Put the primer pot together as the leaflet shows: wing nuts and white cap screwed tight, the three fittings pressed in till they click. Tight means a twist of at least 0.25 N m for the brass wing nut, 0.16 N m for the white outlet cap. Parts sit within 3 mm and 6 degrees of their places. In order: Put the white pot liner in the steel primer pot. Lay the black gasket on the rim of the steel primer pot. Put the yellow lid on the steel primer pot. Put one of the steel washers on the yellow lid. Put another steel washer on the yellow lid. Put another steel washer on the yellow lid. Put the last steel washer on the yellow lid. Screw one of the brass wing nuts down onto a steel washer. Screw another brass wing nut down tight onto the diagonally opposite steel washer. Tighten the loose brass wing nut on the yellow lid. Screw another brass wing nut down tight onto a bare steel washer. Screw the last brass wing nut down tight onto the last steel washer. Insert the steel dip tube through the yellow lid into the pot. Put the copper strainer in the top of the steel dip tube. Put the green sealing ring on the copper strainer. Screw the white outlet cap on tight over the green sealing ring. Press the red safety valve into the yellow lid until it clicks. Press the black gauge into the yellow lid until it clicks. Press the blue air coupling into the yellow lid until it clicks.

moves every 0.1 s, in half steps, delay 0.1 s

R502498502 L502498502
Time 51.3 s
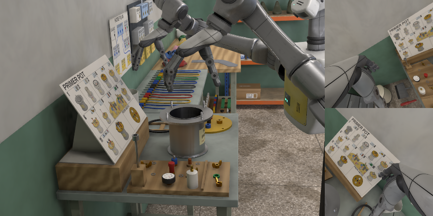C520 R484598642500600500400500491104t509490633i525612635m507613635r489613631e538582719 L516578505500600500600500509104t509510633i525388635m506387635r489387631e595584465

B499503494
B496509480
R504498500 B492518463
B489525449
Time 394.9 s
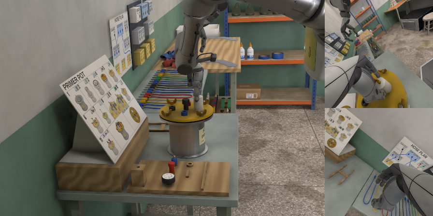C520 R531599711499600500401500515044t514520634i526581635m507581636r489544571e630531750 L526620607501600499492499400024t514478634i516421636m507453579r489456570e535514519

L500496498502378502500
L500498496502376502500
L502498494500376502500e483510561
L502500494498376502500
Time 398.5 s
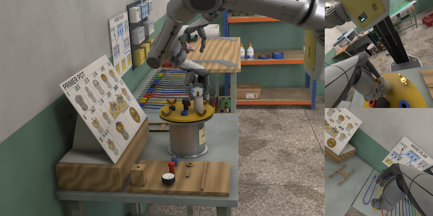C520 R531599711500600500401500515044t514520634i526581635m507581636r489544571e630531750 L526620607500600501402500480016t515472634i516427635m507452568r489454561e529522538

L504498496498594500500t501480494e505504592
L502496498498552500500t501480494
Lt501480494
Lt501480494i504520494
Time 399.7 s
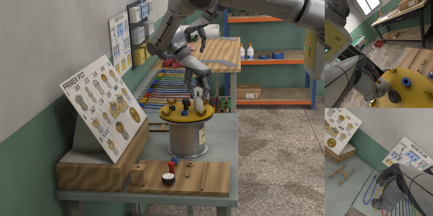C520 R531599711500600500401500515044t514520634i526581635m507581636r489544571e630530750 L526620607501600500418500557016t515472634i516427635m507452568r489454561e531522559

L504498498500532500500t501477493i504523492
L504498498500534500500t500478494i504523493
L504498496500534500500t500479494i504522493
L502498496500534502500t500479494
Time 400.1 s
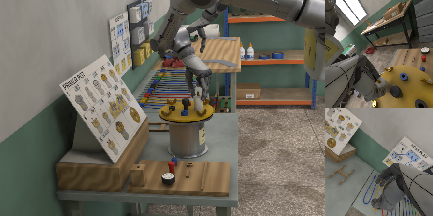C520 R531599711500600500401500515044t514520634i526581635m507581636r489544571e630530750 L526620607501600501433500575016t515472634i516427635m507452568r489454561e532521563

L500498494500534502500t500479494
L500498494500534502500t500480494
L498498494500534500500t500480494i504521493e511490525
L500498496500530500500t500480494
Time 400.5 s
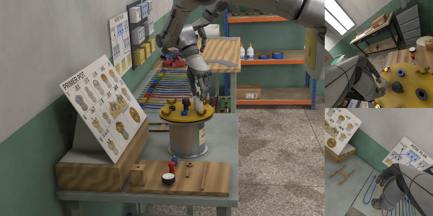C520 R531599711500600500401500515044t514520634i526581635m507581636r489544571e630531750 L526620607501600500453500588016t515472634i516427635m507452568r489454561e533519566

Lt500479494i504522493
Lt500478493i504523493
Lt500477493
L502498496500504500500t500477493
Lt500478493
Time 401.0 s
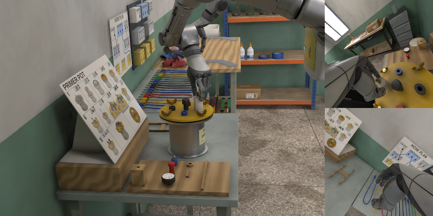C520 R531599711499600500401499515044t514520634i526581635m507581636r489544571e630531750 L526620607501600500461500592016t515472634i516427635m507452568r489454561e534517568

Lt500478493
L502498496500504500500t499478494
L502498496500514500500t499478494
L502498496500522502500t499478494
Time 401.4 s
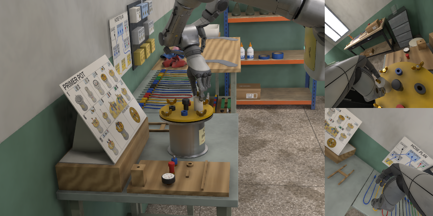C520 R531599711500600500401500515044t514520634i526581635m507581636r489544571e630531750 L526620607501600500463500593016t515472634i516427635m507452568r489454561e534517569

L502498496500526502500t499479494
L502498496500526500500t499479494i504522493
L504500496500526500500t499480494
L504500498500522500500t499480494
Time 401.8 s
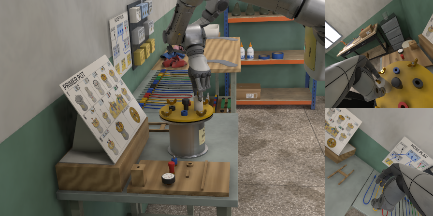C520 R531599711500600500401500515044t514520634i526581635m507581636r489544571e630531750 L526620607500600500478500598016t515472634i516427635m507452568r489454561e535516570

Lt499479494
L504498496500506500500t499478493i504523493
Lt499478493
Lt499478493
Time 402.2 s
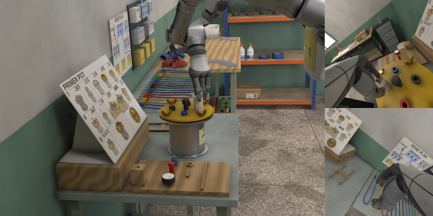C520 R531599711500600500401500515044t514520634i526581635m507581636r489544571e630531750 L526620607500600500487500599016t515472634i516427635m507452568r489454561e536515571

Lt499486496i502514496
Lt500498500i501503500
Lt500501500i500499500
hold
Lt500500499i500499500
Li500499500
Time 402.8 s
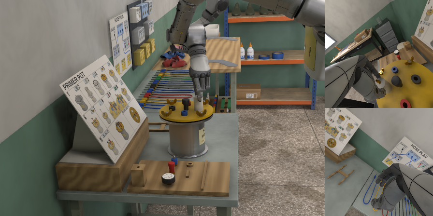C520 R531599711499600500401500515044t514520634i526581635m507581636r489544571e630531750 L526620607500600500488500599019t514474634i516426635m507452568r489454561e536515571

Lt500503500i500496500
Lt499504500i500495500m500501505r500502504
Lt499504501m500501506r500503507
Lt500502500m500500506r500503507
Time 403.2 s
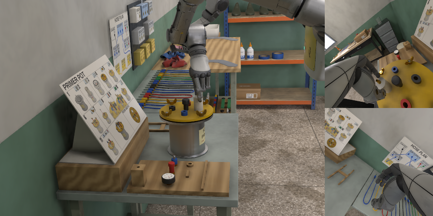C520 R531599711499600500401500515044t514520634i526581635m507581636r489544571e630531750 L526620607500600500488500599024t514477634i516421635m507453571r489455563e536515571

L502494498m499500507r500501506
L502478498m499500506r500500504
L502462498
L502452496500498500500m500500502
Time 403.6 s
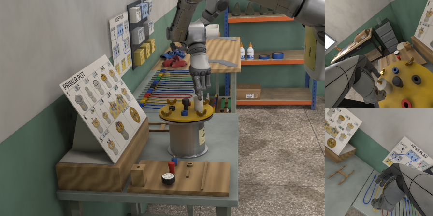C520 R531599711500600500401500515044t514520634i526581635m507581636r489544571e630531750 L526617607500600500488500599026t514478634i516420635m506453579r489457570e536514570

L500452494500496500500t500498500i500504500r500500501
L497462490500492500500t500496501i500506500
L495472486500484500500
L491476479500474500500t500499500i500501500
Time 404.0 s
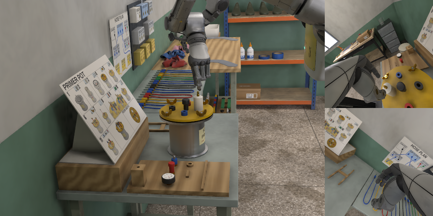C520 R531599711499600500401499515044t514520634i526581635m507581636r489544571e630531750 L526608606500600500483500599022t514476634i516423636m507453580r489457571e538508567

L485478473500466500500t501495499i501506499r500500499
L482482467498456500500t500498500i500501500r500499500e490506471
L478488461498450498500t500499500e488510467
L476496457500452498500r500500501
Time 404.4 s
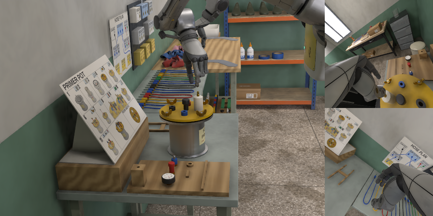C520 R531599711499600500401499515044t514520634i526581635m507581636r489544571e630531750 L522604601500600499456501590017t515473634i517426635m507453580r489456571e537507561

L476508455500456500500
L476516455500458500500
L477522453500462498500e479542451
L477528453500466498500e477552445
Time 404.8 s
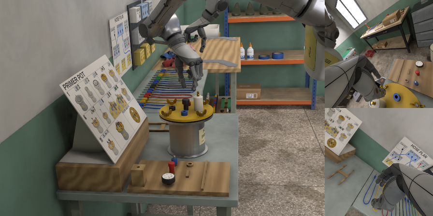C520 R531599711499600500401499515044t514520634i526581635m507581636r489544571e630531750 L516606591501600499429502571018t515473634i516425636m507453580r489457572e534510551

L477536451500464500500e481548453
L475544447498460500500e484546457
L473550444500458500500e483562447
L473558444500452500500e485572439
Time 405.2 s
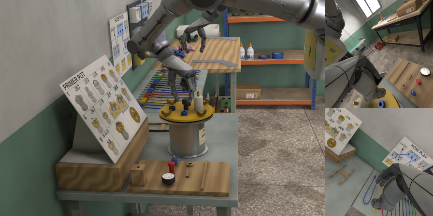C520 R531599711499600500401499515044t514520634i526581635m507581636r489544571e630530750 L511615581503600499412503548018t515473634i516425636m507453580r489457572e530520540

L473562444500448500500
L475562449500446500500
L479564453500444500500
L480564457500446500500
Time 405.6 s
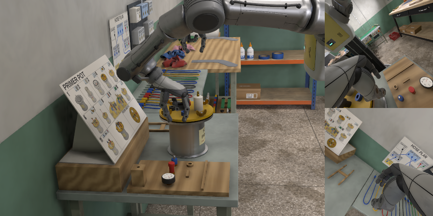C520 R531599711499600500401499515044t514520634i526581635m507581636r489544571e630530750 L505629570504600499401504511018t515473634i516425636m507453580r489457572e528533527

L480564459502446500500e505570448
Re492504500 L480566461502446500500e509574448
L482568461502448500500
L484564467502454500500
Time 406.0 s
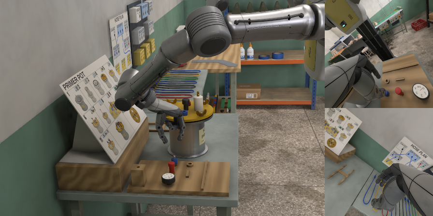C520 R531599711499600500401499515044t514520634i526581635m507581636r489544571e630531750 L500643562505600501405505471018t515473634i516425636m507453580r489457572e529547516

L489556475502466500500
L495540486502480502500
L498526494500490502500
L502512498500496502500
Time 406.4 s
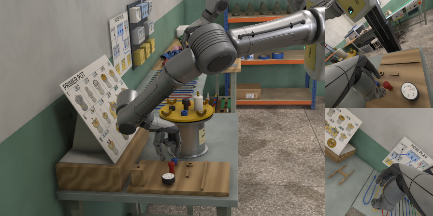C520 R531599711499600500401500515044t514520634i526581635m507581636r489544571e630531750 L498654557505600503414506450018t515473634i516425636m507453580r489457572e531557510

L502502500
hold
hold
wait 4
L506510494
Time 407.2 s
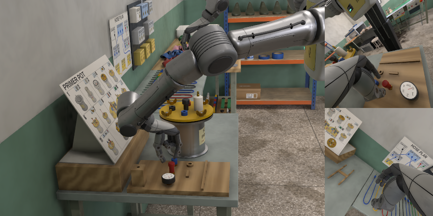C520 R531599711500600500401500515044t514520634i526581635m507581636r489544571e630531750 L497655557504600503414505449018t515473634i516425636m507453580r489457572e531558510

L511522489500498500500
L509524490
L504518494
L502510498
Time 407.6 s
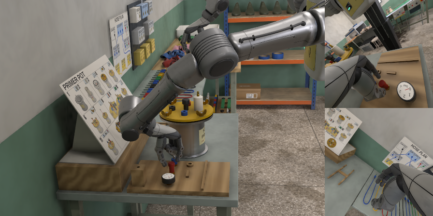C520 R531599711499600500401500515044t514520634i526581635m507581636r489544571e630531750 L499659556505600503414505449018t515473634i516425636m507453580r489457572e531561509

hold
hold
Lt500498500i500502500
Lt501495500i500506500
hold
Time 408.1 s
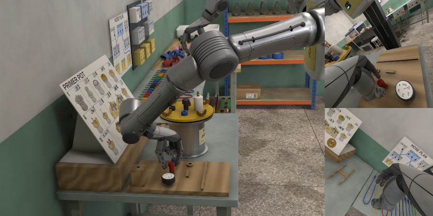C520 R531599711500600500401500515044t514520634i526581635m507581636r489544571e630531750 L499660556505600503414505449018t515473634i516425636m507453580r489457572e531562510

Lt501496500i500506500
Lt500496500i500506500
Li501506500
Lt500501500i500502499
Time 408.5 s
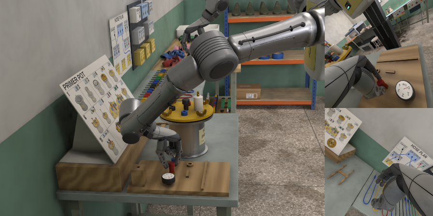C520 R531599711500600500401500515044t514520634i526581635m507581636r489544571e630531750 L499660556505600503414505449009t515468634i516432636m507453580r489457572e532562510

Lt501488496i502514495m500500499r500500498
Lt502474490i504525489m500500496r500500497
Lt504464485i506532485r500500497
Lt504466486r500500497
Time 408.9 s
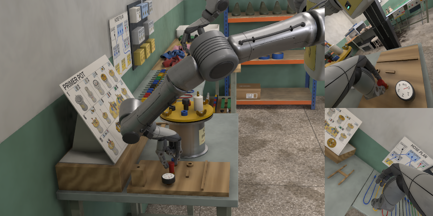C520 R531599711500600500401500515044t514520634i526581635m507581636r489544571e630531750 L499660556505600503414505449007t516467634i517435635m507453579r489457570e531562510

Lt504467486i507532484m500500497r500500497
Lt504467485i506532484m500500497r500500497
Lt504467485m500500497r500500497
Lt504467486m500500497r500499497
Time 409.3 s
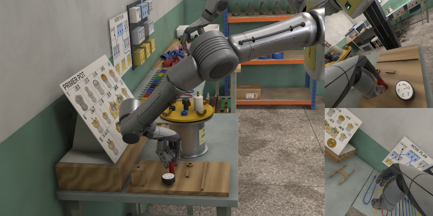C520 R531599711500600500401500515044t514520634i526581635m507581636r489544571e630531750 L499660556505600503414505449006t516466634i517435635m507453575r489457566e532562510

L502496498t503467486m500500497r500499497
L502484498t504467486m500500497r500499497
L502470500t504467486m500500497
L502460502t504467486m500499497r500499498
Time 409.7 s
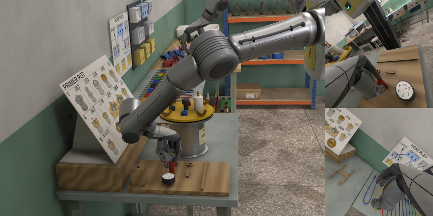C520 R531599711500600500401500515044t514520634i526581635m507581636r489544571e630531750 L499659556505600503414505449006t516466634i517435635m507453571r489456563e532561509

L504456504t504467486
L505452510t504467486r500498499
L509450521t504467486
L510440531t504467486e495458510
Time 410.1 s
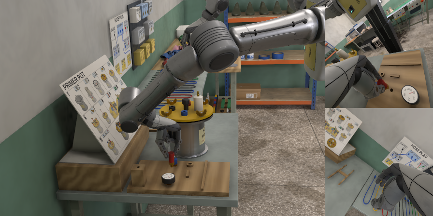C520 R531599711500600500401500515044t514520634i526581635m507581636r489544571e630531750 L499650557504600503414505449006t516466634i517435635m507452568r489454561e532554507

L512430541500500500500t504467486
L515422551t504467486
L519422557t504467486
L519422561t504467486
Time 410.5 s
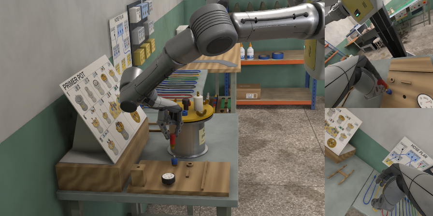C520 R531599711500600500401500515044t514520634i526581635m507581636r489544571e630530750 L501636566504600502414505449006t516466634i517435635m507452568r489453560e531544508

L519430561500500500500t504467486
L519438559t504467486
L519442559t504467486
L523448559500500500500t504467486
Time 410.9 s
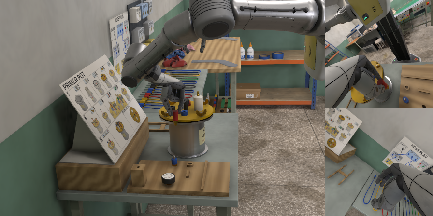C520 R531599711500600500401500515044t514520634i526581635m507581636r489544571e630530750 L505621579503600502414504449006t516466634i517435635m507452568r489453560e531534513

L523454559500500502500t504467486
L525460561t504467486e496476540
L523464561t504467486e496478544
L521470559500500502500t504467486
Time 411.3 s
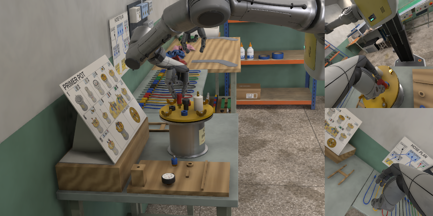C520 R531599711500600500401500515044t514520634i526581635m507581636r489544571e630530750 L509611593502600501414503449006t516466634i517435635m507452568r489453560e530528520

L521476557t504467486
L519484553t504467486
L515490549t504467486
L514496547500500502500t504467486
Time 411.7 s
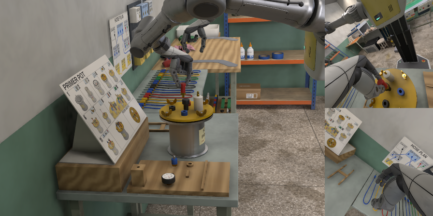C520 R531599711500600500401500515044t514520634i526581635m507581636r489544571e630530750 L513606606502600501414502449006t516466634i517435635m507452568r489453560e530525528

L514502545t504467486
L514508545t504467486
L512512543t504467486
L510516535500500502500t504467486
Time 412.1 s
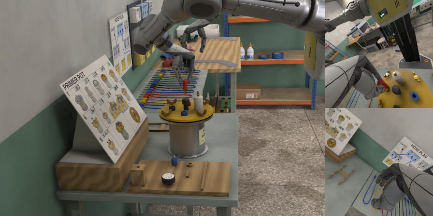C520 R531599711500600500401500515044t514520634i526581635m507581636r489544571e630530750 L515607616501600500414501449006t516466634i517435635m507452568r489453560e528526536

L509520526t504467486
L507522516t504467486
L504520508t504467486
L504512502t504467486
